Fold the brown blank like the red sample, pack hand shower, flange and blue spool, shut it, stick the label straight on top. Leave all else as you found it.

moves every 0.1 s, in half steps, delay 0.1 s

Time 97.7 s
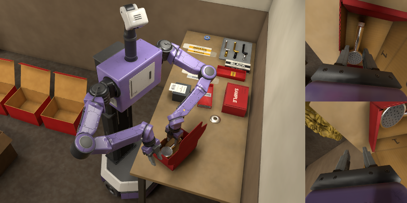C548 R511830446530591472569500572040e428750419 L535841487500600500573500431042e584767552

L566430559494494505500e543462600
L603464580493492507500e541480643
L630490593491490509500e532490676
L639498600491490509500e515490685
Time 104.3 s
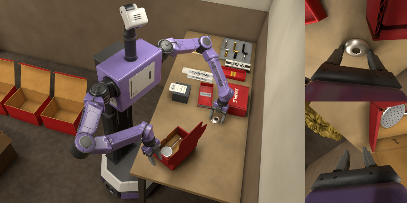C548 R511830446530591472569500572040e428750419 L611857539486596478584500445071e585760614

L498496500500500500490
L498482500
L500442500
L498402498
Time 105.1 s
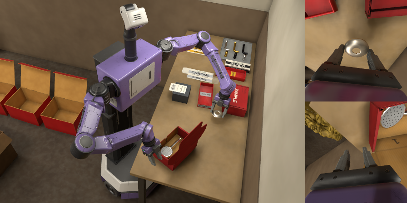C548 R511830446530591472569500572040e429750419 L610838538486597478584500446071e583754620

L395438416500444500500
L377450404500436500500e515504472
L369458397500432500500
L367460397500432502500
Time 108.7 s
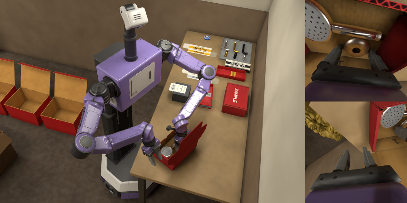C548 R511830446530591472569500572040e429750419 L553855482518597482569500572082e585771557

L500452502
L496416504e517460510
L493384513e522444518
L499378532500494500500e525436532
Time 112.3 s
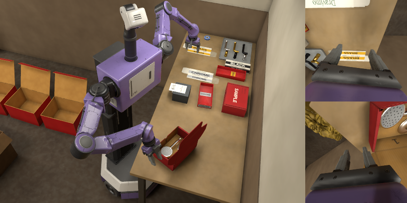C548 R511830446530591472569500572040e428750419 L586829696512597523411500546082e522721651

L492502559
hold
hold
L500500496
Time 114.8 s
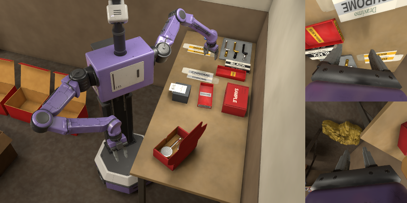C548 R459830452518591464590500543040e373750456 L621830670517597519427500568082e545728641

B467503413
L500500498 B466503411
B466503412
B465503411
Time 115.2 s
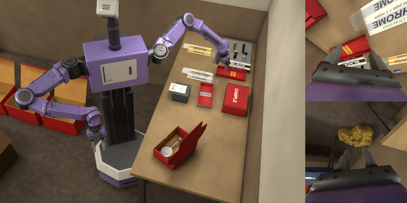C548 R428830467509591460598500520040e344750492 L637830639521597514445500584082e557728629

B466503411
B466503413
B467503414
L502500500 B468503418
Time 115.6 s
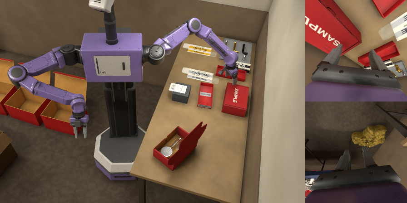C548 R399830490499591459600500495040e325750534 L645830603524597508468500595082e565728614

B470503421
B472503426
B473502431
L500500500 B475502437
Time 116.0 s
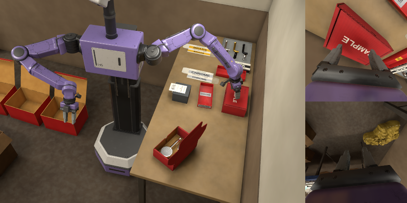C548 R379830516489591461596500473040e317750576 L645830571525597503490500600082e569728600

L500500502 B478502442
B480502447
R500500498 B483502455
L500500500 B486501463
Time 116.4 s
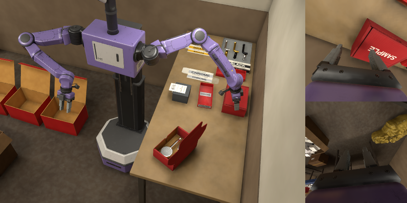C548 R369830538483591463590500457040e318750608 L640830548525597498507500600082e570728589

B489501471
L502500502 B492501478
R500500498 B495501485
R502500498 L502500504 B498501494
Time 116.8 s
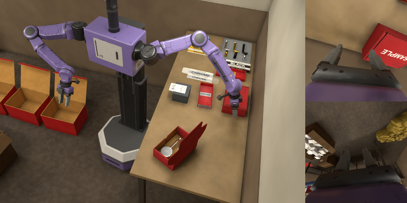C548 R365830550480591465586500449040e320750624 L636830536525597496516500599082e570728583

B496501503
R500500498 B492501515
B486501528
R502498502 L503500506 B480500542
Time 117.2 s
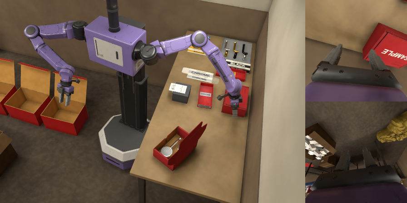C548 R366830550480592465586500449040e321750625 L637830538525597496516500599082e571729585

L503502508 B474500554
R504498502 B469499565
L500500504500498500500 B465498575
L500498504 B461497584
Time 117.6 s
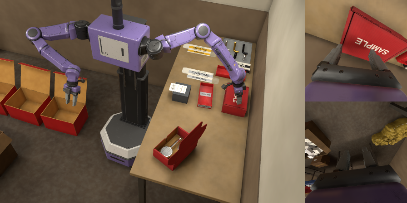C548 R379830549484591463591500460040e325750618 L649830569526597499504500600082e578729607

L500498504 B458497589
R500500502 B456496592
R500500500 L500500504 B455496594
B455495594
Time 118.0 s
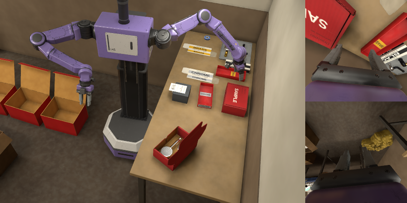C548 R402830549492591460598500481040e335750604 L662830627525597505481499598082e583728649

B455495591
B456495588
B458495582
B461496575
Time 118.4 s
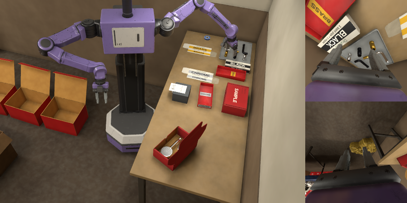C548 R428830554502591460600500505040e349750591 L660830695523597511458500591082e579729696

R498500500 L498498498 B465496566
L499498494 B469497556
B474497547
R498502496 B480498535
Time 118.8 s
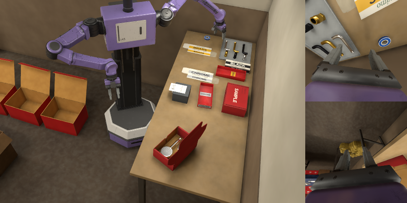C548 R447830564510591461597500525040e362750583 L646830747520597515440500580082e567728732

L500498496 B486498525
R498502496 L501498494 B492498514
R498502496 L501498492
R498500498
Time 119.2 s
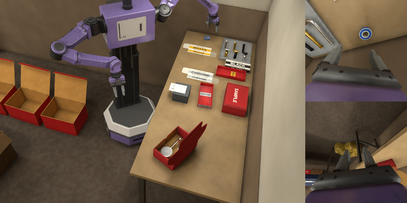C548 R453830569513591462595500533040e368750582 L638830767519597517434500575082e560728746

hold
hold
L500500502
hold
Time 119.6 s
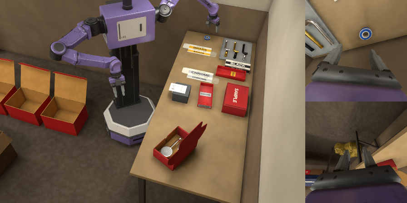C548 R453830568513591462595500532040e367750583 L638830766519597517434499575082e560728746

hold
hold
L478540516 B500500500
L457584533
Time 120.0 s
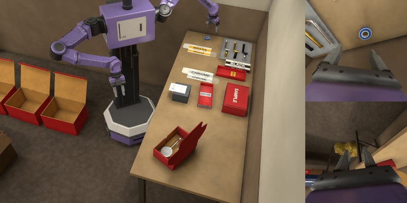C548 R453830569514591462595500533040e367750582 L638830766519597517434500575082e560728746

L453624535e503568514
L470630523
L489608507
L498574500
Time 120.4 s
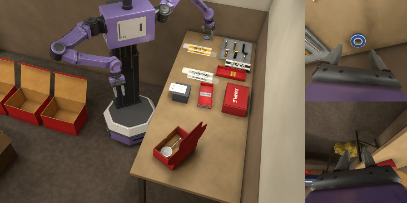C548 R453830569514591462595500533040e367750582 L632847771519597517434500575082e561737748

L500536498
L498514500
hold
hold
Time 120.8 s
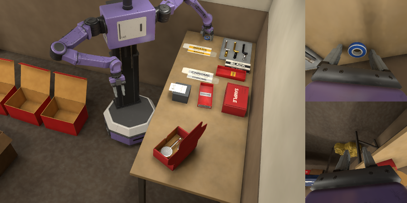C548 R453830569513591462595500533040e367750582 L632856771519597517434500575082e563744747

hold
hold
hold
L500498500
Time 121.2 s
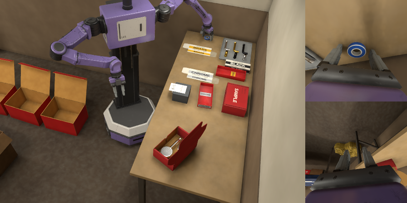C548 R453830569513591462595500533040e367750582 L632856771519597517434500575082e564744747

L498496500
hold
hold
hold
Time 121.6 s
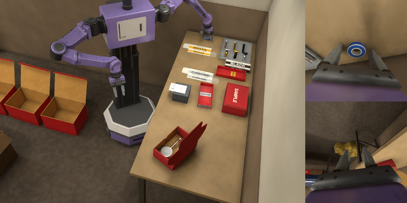C548 R453830569514591462595500533040e367750582 L631856771519597517434500575082e563744747

L500500500500500500463
hold
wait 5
L500494500
L500480500500500498500
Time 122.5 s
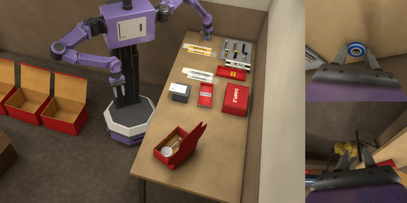C548 R453830569514591462595500533040e367750582 L631856771519597517434500575053e563743747

L500444500
L500406500e467438511
L500378496e461420508
L499370486498504500500e467406495
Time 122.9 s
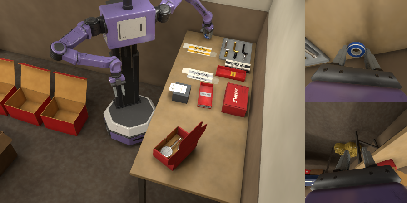C548 R453830569513591462595500533040e367750582 L632849771520596517434500575053e561738747

L499382452498528500500e478398480
L499398410500554500500e479396470
L497414352500578500500e482398462
L491426312500588500500e480410462
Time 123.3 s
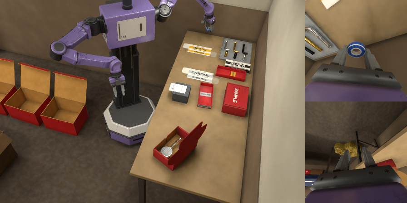C548 R453830569513591462595500533040e367750582 L631828765522596515444500583053e556721745

L487440300498576502500e490426459
L488454310498556502500e500442458
L491466332498532500500e513452452
L492474348498520500500e521458450
